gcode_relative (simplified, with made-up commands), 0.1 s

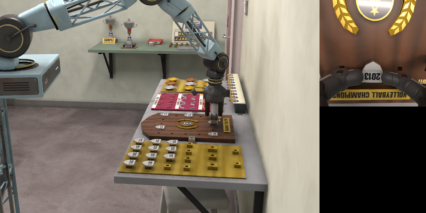R 820 285 31, 1 5 -100, 19 98 6, 29, tips 0 -28 158, 30 102 173, 0 24 160, -30 103 172. Base. Camera 469 -1408 651, 6 95 -30, 100 -7 0

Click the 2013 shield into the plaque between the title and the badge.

G91 G1 X0.1 Y0.0 Z-1.4 A-0.5 B0.1 C0.0 S14.4
